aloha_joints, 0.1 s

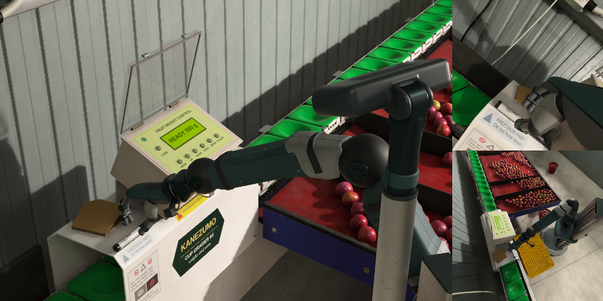R joints -51 24 91 10 7, 472 544 44, 14 29 -95, 67 68 31, 27, tips 15 26 125, 21 68 125, 4 68 125. Torso joints 460. Camera -942 616 973, 87 -17 -47, -21 -98 -2
[-0.895, 0.415, 1.586, 0.178, 0.120, 0.28, 0.015, 0.026, 0.125, 0.021, 0.068, 0.125, 0.004, 0.068, 0.125, 0.460]

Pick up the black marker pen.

[-0.894, 0.463, 1.575, 0.146, 0.134, 0.28, 0.015, 0.025, 0.124, 0.021, 0.068, 0.125, 0.004, 0.068, 0.125, 0.460]
